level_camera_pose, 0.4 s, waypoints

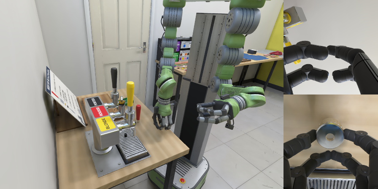R 127 538 698, 0 100 0, 53 0 -85, 34, tips 19 -25 146, 18 24 146, -18 5 141, -18 -5 141. L 218 312 459, -91 16 -39, 32 -35 -88, 0, tips 0 0 146, 18 -11 108, -18 -11 108, -18 11 108. Base. Camera 605, 2 45 89, 100 -4 0
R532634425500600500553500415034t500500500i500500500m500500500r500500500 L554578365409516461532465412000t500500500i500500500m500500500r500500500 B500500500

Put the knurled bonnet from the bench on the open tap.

R529619420500600500593500464019t500528488i500461481m500477485r500523485 Lt500499500i500499501m500499500r500500501
